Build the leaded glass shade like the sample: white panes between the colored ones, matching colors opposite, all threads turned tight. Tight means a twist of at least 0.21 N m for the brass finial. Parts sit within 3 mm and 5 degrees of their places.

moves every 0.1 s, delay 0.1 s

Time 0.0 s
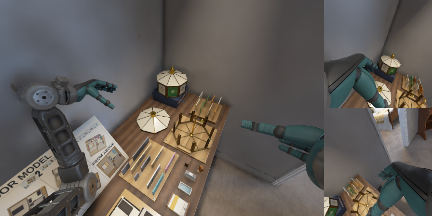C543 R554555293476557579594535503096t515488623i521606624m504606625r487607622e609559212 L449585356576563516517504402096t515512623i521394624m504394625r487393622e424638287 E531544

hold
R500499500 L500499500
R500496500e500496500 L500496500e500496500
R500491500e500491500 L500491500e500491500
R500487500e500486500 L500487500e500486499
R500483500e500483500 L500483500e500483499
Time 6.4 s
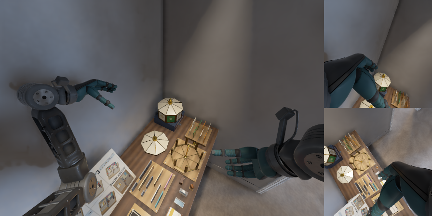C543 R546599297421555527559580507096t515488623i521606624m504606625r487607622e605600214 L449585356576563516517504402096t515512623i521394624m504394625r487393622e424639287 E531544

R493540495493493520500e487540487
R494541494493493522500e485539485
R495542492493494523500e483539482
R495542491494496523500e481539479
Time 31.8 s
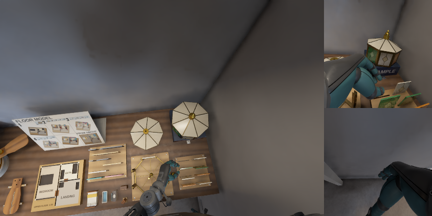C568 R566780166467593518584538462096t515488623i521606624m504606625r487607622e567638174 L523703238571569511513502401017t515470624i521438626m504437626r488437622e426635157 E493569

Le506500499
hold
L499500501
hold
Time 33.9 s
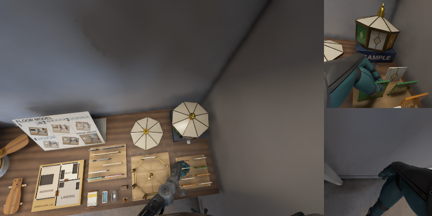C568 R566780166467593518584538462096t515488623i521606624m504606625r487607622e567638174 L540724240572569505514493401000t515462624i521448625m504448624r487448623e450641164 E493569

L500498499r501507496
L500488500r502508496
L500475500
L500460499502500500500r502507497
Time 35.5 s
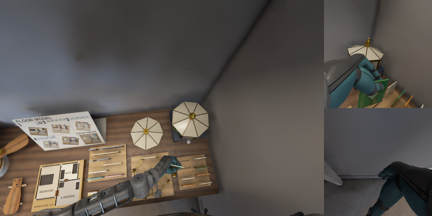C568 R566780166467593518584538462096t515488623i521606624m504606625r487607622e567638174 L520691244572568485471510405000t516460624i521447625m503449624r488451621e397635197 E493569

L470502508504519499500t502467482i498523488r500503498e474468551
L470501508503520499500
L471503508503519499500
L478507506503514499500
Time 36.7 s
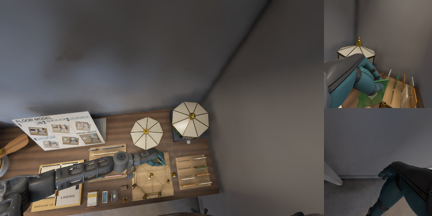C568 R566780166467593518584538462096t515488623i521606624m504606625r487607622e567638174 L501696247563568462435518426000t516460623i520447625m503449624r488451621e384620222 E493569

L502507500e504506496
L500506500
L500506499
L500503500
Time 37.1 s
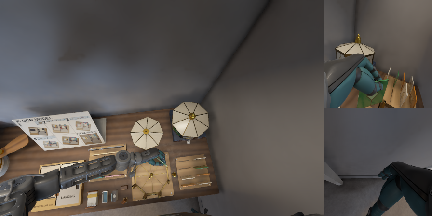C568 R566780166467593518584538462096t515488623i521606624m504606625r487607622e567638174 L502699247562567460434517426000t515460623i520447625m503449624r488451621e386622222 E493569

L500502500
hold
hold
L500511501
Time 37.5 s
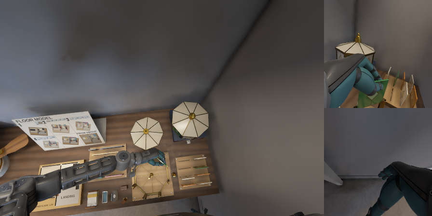C568 R566780166467593518584538462096t515488623i521606624m504606625r487607622e567638174 L502700247562567460434517426000t515460623i520447625m503449624r488451621e386623221 E493569

L500523501e512517484
L500531500e517523477
L500532499500499500500
L500532500t501467483i499524487m501507496r500502499
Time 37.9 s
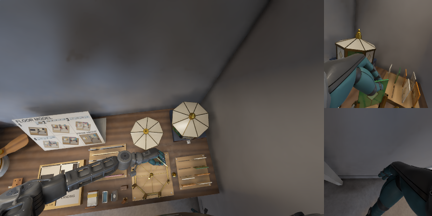C568 R566780166467593518584538462096t515488623i521606624m504606625r487607622e567638174 L502708247562567460434517426000t515460623i520447625m503449624r488451621e390628216 E493569

L500530500
L500523500
L500515500t500475488i499519491m501506497r501502499
Lt500491497i500506498m500502499r500501500
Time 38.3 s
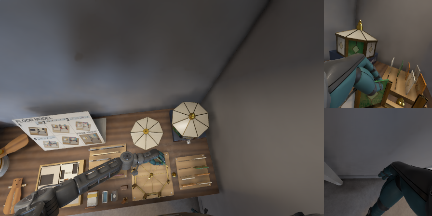C568 R566780166467593518584538462096t515488623i521606624m504606625r487607622e567638174 L502719247563567460435517426000t515461624i520447625m503449624r487451621e398635211 E493569

L500502500t500501500i500499500m500499500r500499500
Lt500503500i500497500m500497500r500497500
Lt499505500i500495500m500495500r500496499
Lt499508500i500491499m500489500r500491500
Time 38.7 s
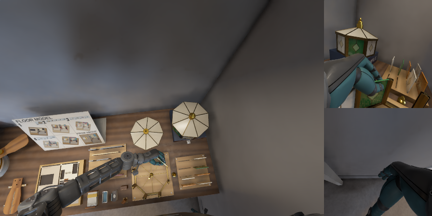C568 R566780166467593518584538462096t515488623i521606624m504606625r487607622e567638174 L502721247563567461435517426002t516463624i521445626m503447624r487450621e399636211 E493569

Lt499506500m500491501r500491501
Lt500503500i500496500r500491501
hold
hold
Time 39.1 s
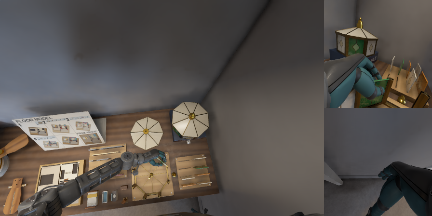C568 R566780166467593518584538462096t515488623i521606624m504606625r487607622e567638174 L502721247563567461435517426017t515470624i521437625m503438625r487440621e399636211 E493569

L500487501
L500474500r500499500
L501464499499498500500e477481509
L504463495499495500500
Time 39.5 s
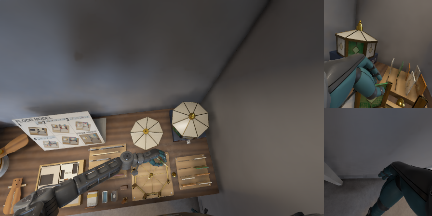C568 R566780166467593518584538462096t515488623i521606624m504606625r487607622e567638174 L502716247563567461435517426017t515469624i521437625m503437625r487437621e396634212 E493569

L511473490498490501500
L516486484497486501500
L520495481496483501500
L520497480497482501500
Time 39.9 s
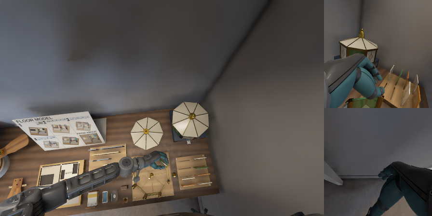C568 R566780166467593518584538462096t515488623i521606624m504606625r487607622e567638174 L505706244566567467445514418017t515469624i521437625m503437625r487437621e390629211 E493569

L519498481497482501500
L519498481497482501500
L519498481497482501500
L520498481496482502500
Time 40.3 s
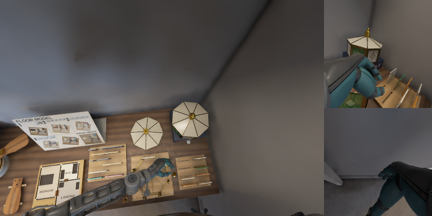C568 R566780166467593518584538462096t515488623i521606624m504606625r487607622e567638174 L513704237572567481467509406017t515469624i521437625m503437625r487437621e395634194 E493569

L520498481496482502500e532506445
L520497482497482502500e537503443
L519498480497482501500e540498445
L518498482497482501500e538496455
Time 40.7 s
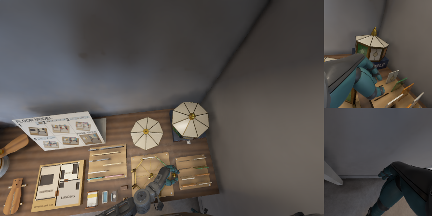C568 R566780166467593518584538462096t515488623i521606624m504606625r487607622e567638174 L521703230573568496491504400017t515469624i521437625m503437625r487437621e408637173 E493569

L515498486498485501500e532495466
L512499489498490501500e524496478
L506499495499495501500e513497489
Le505499497
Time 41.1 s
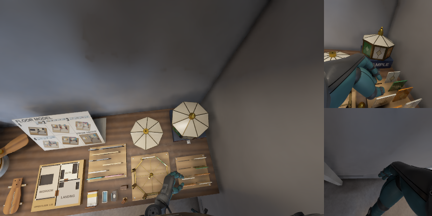C568 R566780166467593518584538462096t515488623i521606624m504606625r487607622e567638174 L527703225572569509512500401017t515469624i521437625m503437625r487437621e421635159 E493569

hold
L500500500500500500500
L501502500
L508510500501500500500
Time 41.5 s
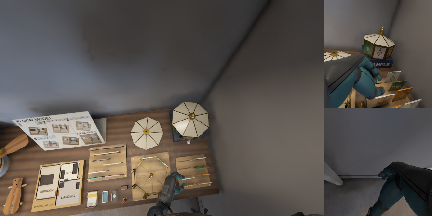C568 R566780166467593518584538462096t515488623i521606624m504606625r487607622e567638174 L528703224571569510514500401017t515469624i521437625m503437625r487437621e422635158 E493569

L515520502502500500500
L523529502503500500500
L524533503503500501500
L521532503503500501500
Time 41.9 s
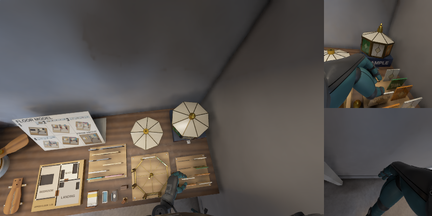C568 R566780166467593518584538462096t515488623i521606624m504606625r487607622e567638174 L533710225571569512514502401017t515469624i521437625m503437625r487437621e429638160 E493569

L516527503t500496500i500505500m501505500r500504500
L511523501501500500500
L508519500i500505500m500505500r500504500
L503512501t500497500i500506500m500505500r500505500
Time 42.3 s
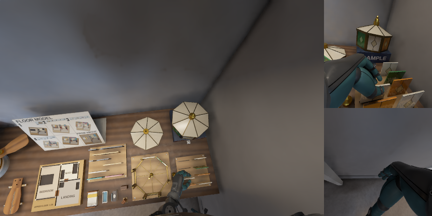C568 R566780166467593518584538462096t515488623i521606624m504606625r487607622e567638174 L541721226571569514514506401011t515467624i521441626m504441625r487439621e438643168 E493569

Lt500497500i500505500m500505500
Li500506500m500505500r500505500
Lt499497501m500505500r500505500
Lt499500500i500502499m500500499r500508500
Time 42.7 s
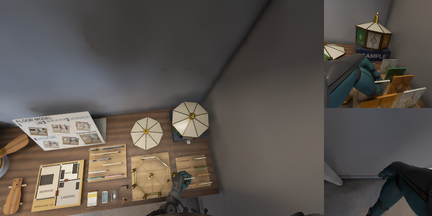C568 R566780166467593518584538462096t515488623i521606624m504606625r487607622e567638174 L542724226571569514514506401003t516464624i521446626m504446625r487444621e439644171 E493569

Lt501486495i499508496m500503498
Lt503472487i499515493m501506496r501504498
Lt505464480i499519490m501509495r502507497
L500499499t505466481
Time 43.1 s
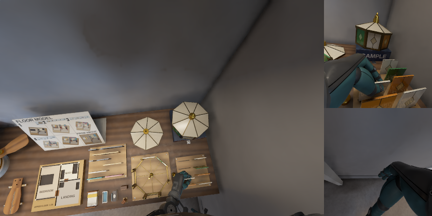C568 R566780166467593518584538462096t515488623i521606624m504606625r487607622e567638174 L541724226571569514514506401000t515463624i521449625m504448624r487449622e439644171 E493569

L501489498t504466482i497520490m500510495r501506497
L501476497r501507496e494493484
L501462497498500500500e492488474
L500452499497499500500t505466482r501506497
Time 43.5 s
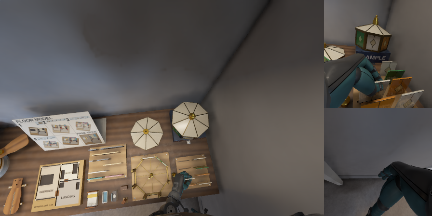C568 R566780166467593518584538462096t515488623i521606624m504606625r487607622e567638174 L542720226571569514514506401000t515462623i521449625m504449624r487449622e438643167 E493569

L500446500497500499500i498522489m501508496r501503499
L497446499
L484454494500501500500
L470466487502501500500
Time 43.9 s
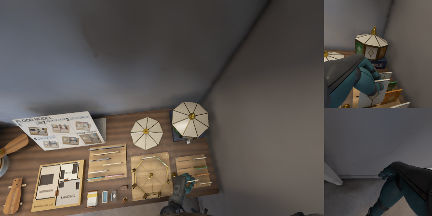C568 R566780166467593518584538462096t515488623i521606624m504606625r487607622e567638174 L541700225571569511514502401000t516461623i520448626m504449624r488451621e435636155 E493569

L457483481503502500500
L452495479504502500500
L450502479505502500500
L450503477505502500500
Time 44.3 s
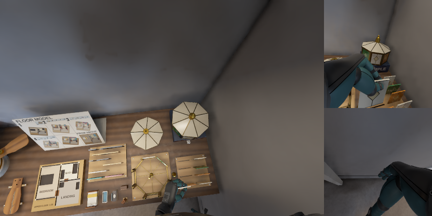C568 R566780166467593518584538462096t515488623i521606624m504606625r487607622e567638174 L526691219571569512512505401000t516461623i520447626m505449624r488451621e418628149 E493569

L449503478505502500500e448479514
L449502478505502500500e449479520
L450502479505502500500t503468482i499524488m500509495e454478522
L453503479505502500500e462478521
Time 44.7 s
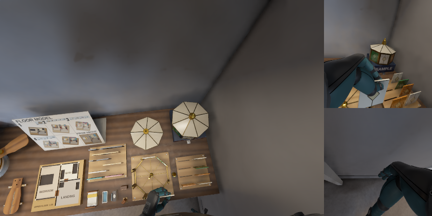C568 R566780166467593518584538462096t515488623i521606624m504606625r487607622e567638173 L505691209571568515509512401000t516461623i520447626m505449624r488451621e398618153 E493569

L464508484504502500500
L477512490
L491510496
hold
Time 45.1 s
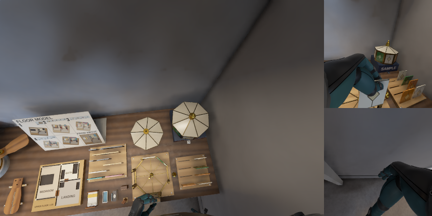C568 R566780166467593518584538462096t515488623i521606624m504606625r487607622e567638174 L490694203572568517506518402000t516460623i520447626m503449624r488451621e387612160 E493569

L500500500500500501500
L500500500
hold
hold
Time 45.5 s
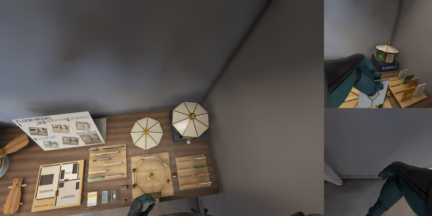C568 R566780166467593518584538462096t515488623i521606624m504606625r487607622e567638174 L489695202571568517506518402000t516460623i520447626m503449624r488451621e386612160 E493569

Lt502468483r500502499
L499502500501499500500
L498505500504497499500
L499508499505496499500
L500508500504497499500
